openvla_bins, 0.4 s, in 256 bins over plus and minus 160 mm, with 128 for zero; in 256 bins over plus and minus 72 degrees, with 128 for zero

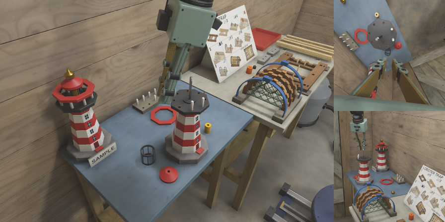R -5 -50 643, -24 77 60, 16 64 -76, 22. Camera 664, 0 -77 -64

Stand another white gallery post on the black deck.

112 116 197 128 119 121 31
